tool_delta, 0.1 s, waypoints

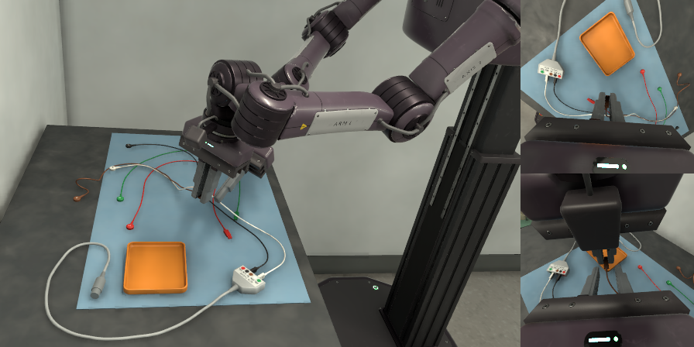R -26 462 734, -50 57 -66, -85 -17 50, 28. L -40 453 705, -17 98 4, -85 -17 50, 8. Camera 566, 7 49 87, 99 -13 0

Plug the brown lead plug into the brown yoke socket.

R500500500501501500472 L500499500500500500492
